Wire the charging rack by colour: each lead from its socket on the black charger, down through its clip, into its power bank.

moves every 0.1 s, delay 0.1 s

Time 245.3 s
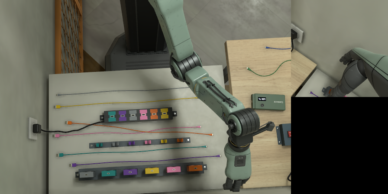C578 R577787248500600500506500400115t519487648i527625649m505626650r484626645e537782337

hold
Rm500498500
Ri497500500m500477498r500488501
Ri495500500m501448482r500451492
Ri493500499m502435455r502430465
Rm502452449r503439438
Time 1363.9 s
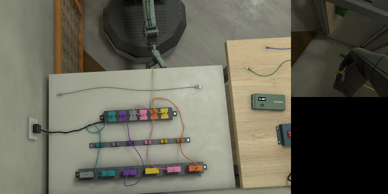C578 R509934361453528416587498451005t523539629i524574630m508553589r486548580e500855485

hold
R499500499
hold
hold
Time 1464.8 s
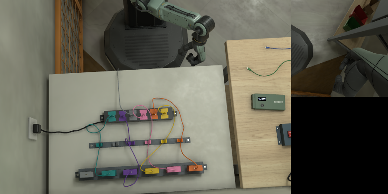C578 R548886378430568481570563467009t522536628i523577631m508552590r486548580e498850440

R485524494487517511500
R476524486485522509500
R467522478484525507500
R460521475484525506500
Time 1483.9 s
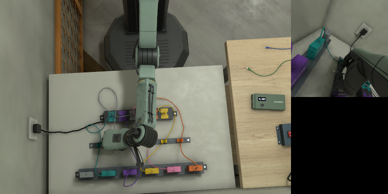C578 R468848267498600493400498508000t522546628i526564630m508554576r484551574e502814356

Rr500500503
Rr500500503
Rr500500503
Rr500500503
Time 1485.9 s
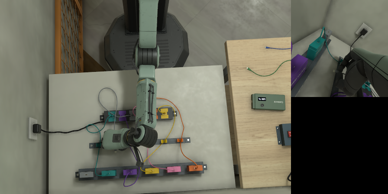C578 R468848267498600493400498508000t522546628i526564630m508554576r485551593e502814356

Rr500502504
Rr500502504
Rr500502504
Rr500502504
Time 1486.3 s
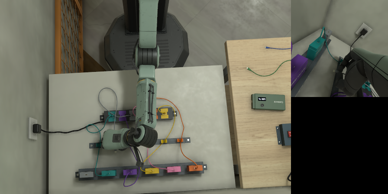C578 R468848267498600493400498508000t522546628i526564630m508554576r485553598e502814356

Rr500502504
Rr500502504
hold
hold
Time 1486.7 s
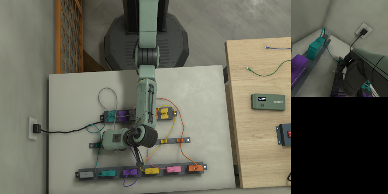C578 R468848267498600493400498508000t522546628i526564630m508554576r485556604e502814356

Rr500497500
Rr500499502
hold
Rr500501503
hold
Rr500500502
Rr500500502
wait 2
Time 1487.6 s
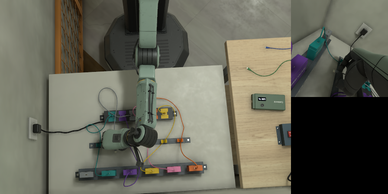C578 R468848267498600493400498508000t522546628i526564630m508554576r485555609e502814356

Rr501497500
Rr500503504
hold
Rr500503504
Rr500504504
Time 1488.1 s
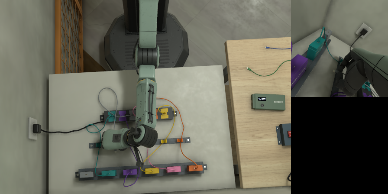C578 R468848267498600493400498508000t522546628i526564630m508554576r485557613e502814356

Rr500504504
Rr500504504
Rr500504504
hold
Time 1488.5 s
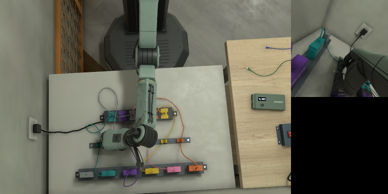C578 R468848267498600493400498508000t522546628i526564630m508554576r485561617e502814356

hold
hold
R500504499500500499500
R500508497
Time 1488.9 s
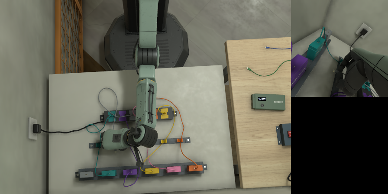C578 R468849267498600493400499508000t522546628i526564630m508554576r485563619e502813356

R499510496501500499500
R500511496501500499500
R500509498
R501507500
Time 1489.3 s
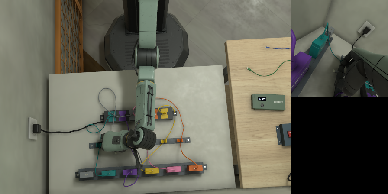C578 R468853265499600495400500508000t522546628i526564630m508554576r485563619e502812355

R500506500
R500506500
R500506500
R499505500
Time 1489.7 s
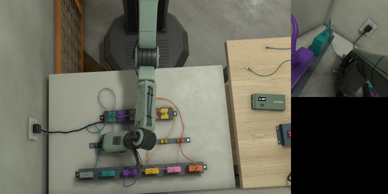C578 R468856265499600494400500508000t522546628i526564630m508554576r485563619e502813355

R499504500
R499503500
R499501500
hold
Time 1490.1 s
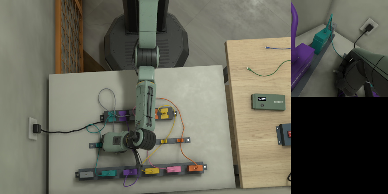C578 R468857265499600495400500508000t522546628i526564630m508554576r485563620e502813355

hold
hold
hold
R499500499500501499500
R499500499500502499500
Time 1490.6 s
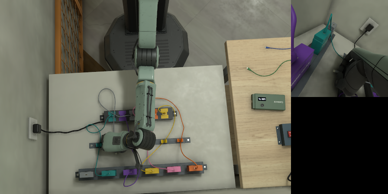C578 R467857265500600494400501509000t522546628i526564630m508554576r485563620e501813355

R498500500500503500500
R498500500500504500500
R498500500500503500500
R498500500501502500500
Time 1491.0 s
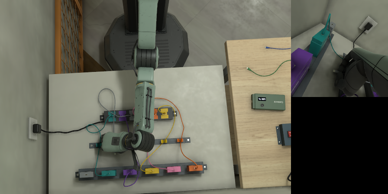C578 R467857265500600495401500514000t522546628i526564630m508554576r485563620e501811354

hold
hold
hold
Rt500502500i500498499m500499513r501485464
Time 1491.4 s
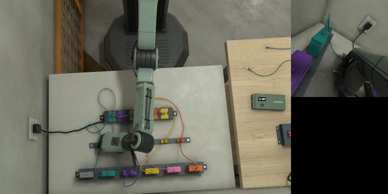C578 R466857265500600495401500515000t522546628i526564630m508553576r485563619e501811353

Rt501505498i501495497m500499510r501485460
Rt501508496i501492495m500500504
Rm500500496
Rm500500496r501500496
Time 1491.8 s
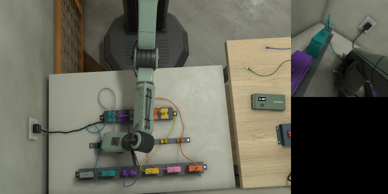C578 R466857265500600495401500515000t522546628i525564630m508552582r486549580e501811353

Rm500500496r500500496
Rm500500496
Rr500500496
Rm500501497r500500497
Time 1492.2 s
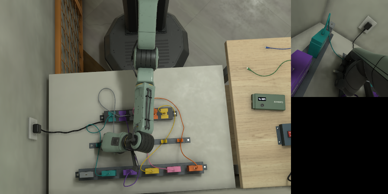C578 R466857265500600495401500515000t522546628i525564630m508552577r486549575e501811353

Rr500500497
Rr500501497
hold
R500500499499501500500r500501497
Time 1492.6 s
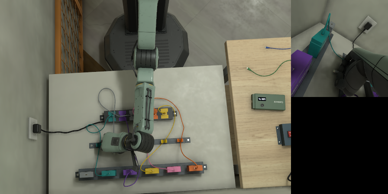C578 R466857265500600495401500515000t522546628i525564630m508554576r486550572e501811353

R500499497498501500500
R499499495497502501500r500501497
R498498493495503501500
R498498491494504501500
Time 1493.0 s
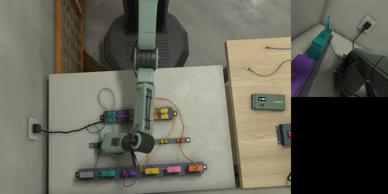C578 R466857262498599489402500519000t522546628i525564630m508554576r486551568e501810352

R497497491490504502500r500501499
R497495491485504503500
R497494491481505504500
R497492491479505506500
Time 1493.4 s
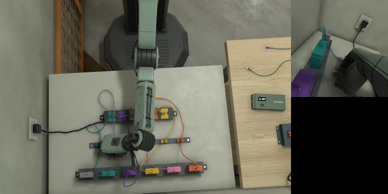C578 R464854257492594466403501525000t522546628i525564630m508554576r486552568e502814356

R497490493478505507500
R497487494476505507500
R497485494475504508500
R496484495475504509500
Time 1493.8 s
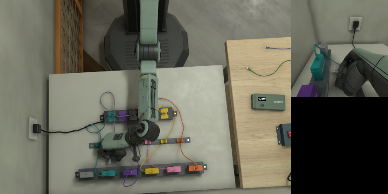C578 R462847253478574436405500532000t522546628i525564630m508554576r486552568e504822366

R494479494476503511500
R491473493477501515500
R489468493480498518500
R488466493485496519500
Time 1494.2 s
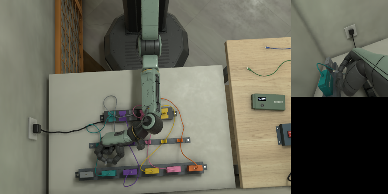C578 R457833249465544417406488533000t522546628i525564630m508554576r486552568e505827373

R486466494491493521500
R485468495497490522500
R486474497504486522500
R488480499509483522500
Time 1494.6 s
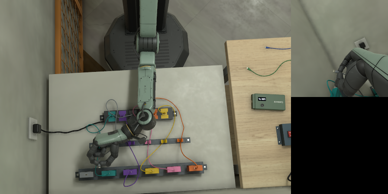C578 R452820246469533411410459516000t522546628i525564630m508554576r486552568e502830378

R490485500511483521500
R492487499511484521500
R494489498510487519500
R495494498510490516500
